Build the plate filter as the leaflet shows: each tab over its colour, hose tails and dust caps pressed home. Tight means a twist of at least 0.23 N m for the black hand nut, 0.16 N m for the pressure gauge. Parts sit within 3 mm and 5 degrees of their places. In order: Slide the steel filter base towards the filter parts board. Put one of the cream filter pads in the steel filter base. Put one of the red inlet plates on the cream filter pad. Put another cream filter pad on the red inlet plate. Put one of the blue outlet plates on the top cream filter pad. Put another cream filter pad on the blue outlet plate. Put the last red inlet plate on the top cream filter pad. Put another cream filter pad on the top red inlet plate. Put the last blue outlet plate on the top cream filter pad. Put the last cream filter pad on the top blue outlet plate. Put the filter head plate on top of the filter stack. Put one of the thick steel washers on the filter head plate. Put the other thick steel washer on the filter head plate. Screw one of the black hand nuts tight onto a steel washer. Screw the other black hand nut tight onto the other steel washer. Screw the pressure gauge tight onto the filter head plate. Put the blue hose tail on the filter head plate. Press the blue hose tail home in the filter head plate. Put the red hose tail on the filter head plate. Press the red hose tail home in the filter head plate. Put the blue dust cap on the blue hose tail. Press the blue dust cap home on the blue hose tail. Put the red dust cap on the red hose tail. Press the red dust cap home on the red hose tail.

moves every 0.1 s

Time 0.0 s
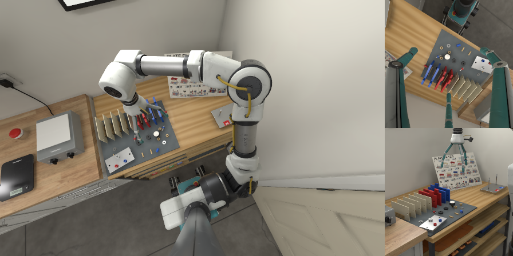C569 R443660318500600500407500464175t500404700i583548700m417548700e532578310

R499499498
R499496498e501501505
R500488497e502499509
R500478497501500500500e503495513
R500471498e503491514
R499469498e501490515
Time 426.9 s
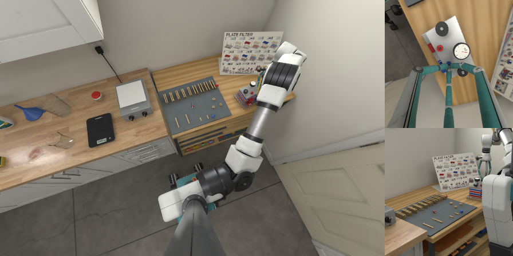C569 R614713407501600500549499587007t500491701i509505701m491505701e570603333

Rt500522490i474485486m527484486
Rt500528487i466480481m535480480
R499498499t500527487
Rt500526488m534482481
Ri466480481
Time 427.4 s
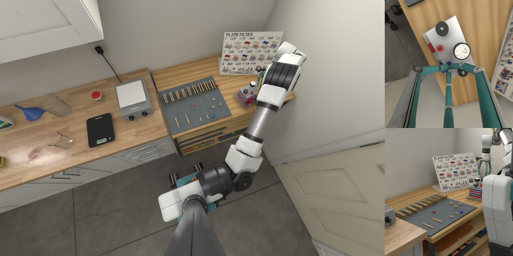C569 R614713407501600500549500587003t500494699i508504699m492504699e570603333

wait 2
R499499499
R499501499
R499503499m535483481
R499504499
R499506499
R499508499
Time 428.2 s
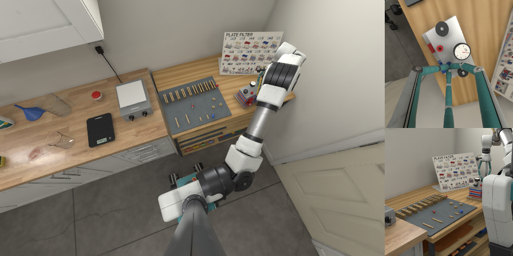C569 R614713408501600501549499587003t500494699i508504699m493504699e570603334

R500509500
R500511500
R500513500
R500514499t500526488m533482482
R500516499
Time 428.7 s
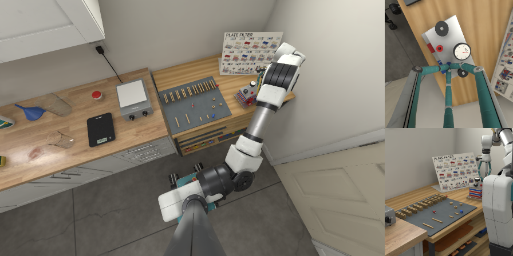C569 R615714409501600501549498587003t500493699i507504699m493503699e571604336

R500517499499500501500
R500519499
R500521499
R501501501500500500500i468482483
R501501500499500501500
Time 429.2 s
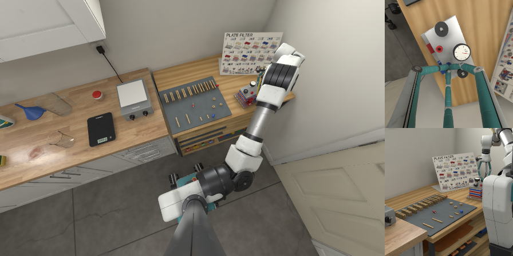C569 R615714410501600501548498588003t500493698i506504698m491503698e572605337

hold
hold
hold
hold
R500499498
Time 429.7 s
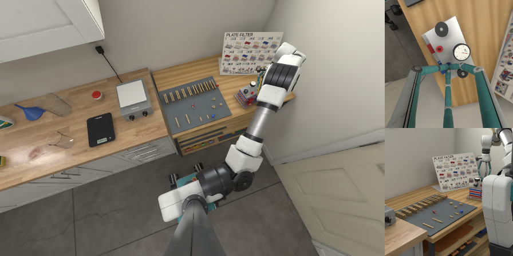C569 R615714409500600500548500588003t500493698i506503698m491503698e572605335

R500496498
R500495498
R500493499
hold
hold
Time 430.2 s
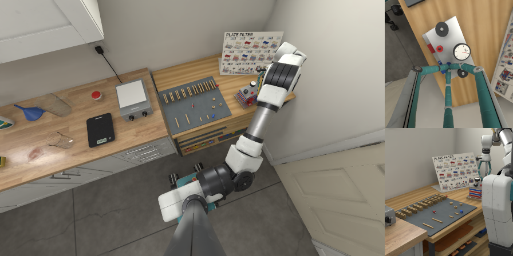C569 R614713407500600500548500588003t500493698i507504699m491503699e571603333

R500494499
hold
Ri467481481
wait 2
R499498498
hold
R499498498500500500500
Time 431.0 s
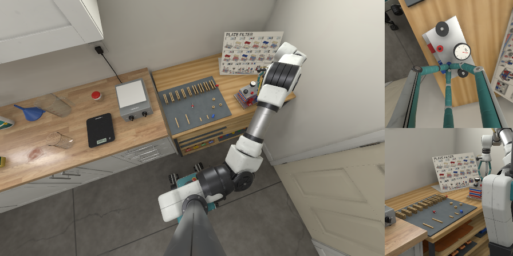C569 R614713407500600500548500588003t500493698i507504699m492503699e570603333

R499497498
Rt500516493i479488490m521489490
Rt500503499i496498499m504498499
Rt500499500i501500500m499500500
Rt500499500i501501500m499501500
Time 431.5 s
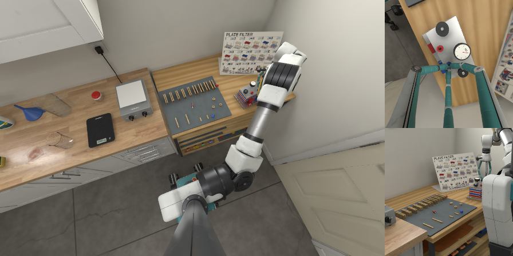C569 R614713407500600500548500588007t500491699i509505699m490504699e570603333

Rt500499499i501501499m499501499
Rt500498499i501501499m499501499
Rt500492500i506504500m494504500
R499499498t500487501i511506501m490507501
Rt500485501i513507501m488508501
Ri509505500
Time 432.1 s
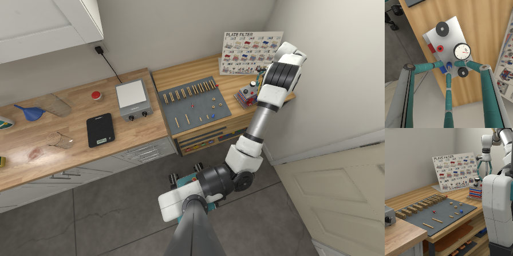C569 R614713407500600500548500588034t500476699i520511700m480511700e570603333

hold
hold
R499496498
R500491499
R499482499m500501500e506501498
R498472499500498500500e507497494
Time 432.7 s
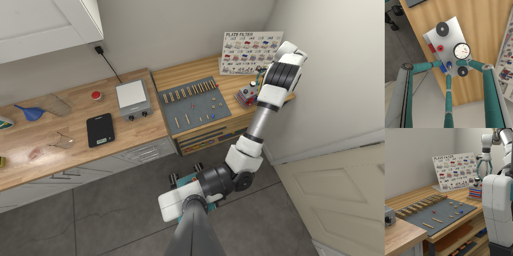C569 R614711407500600500548500588043t500472699i524514699m476514700e570603332

R494461497500492500500e510490488
R488452495500483500500e512484481
R482444492500473500500e514479476
R478441490500467500500e514479474
R478445490500467500500e514483476
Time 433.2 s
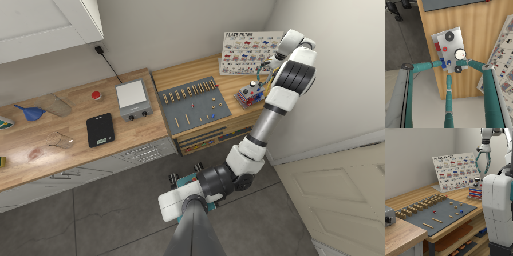C569 R609694406500600500527500596043t500472699i524514699m476514700e573594324

R481456492500473500500e515490481
R486469494500481500500e515497488
R492482496500489500500e513503495
hold
hold
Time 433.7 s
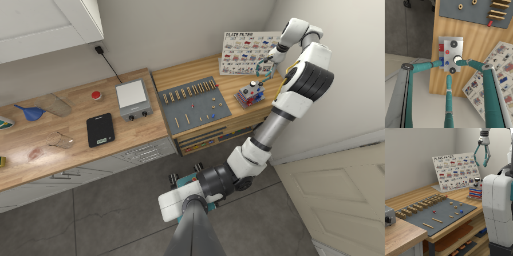C569 R605682404500600501501499600043t500472699i524514699m476514700e577589317

R499498498
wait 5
R499499497
hold
hold
hold
